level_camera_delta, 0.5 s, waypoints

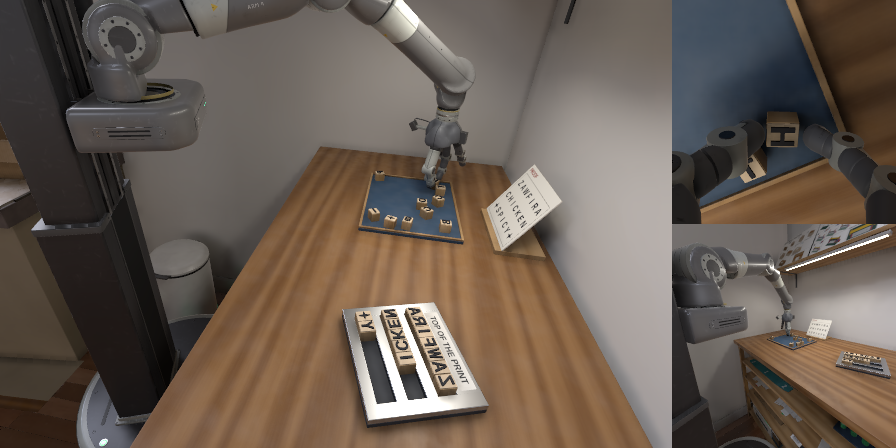R 315 441 994, 3 100 4, 62 -5 78, 30, tips 0 -28 176, 30 124 157, 0 25 178, -30 125 157. Base. Camera 484, 3 53 85, 100 -5 0

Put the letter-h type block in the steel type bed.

R499502499500500500478t500505499i500496504m500492499r500495504 B501500501
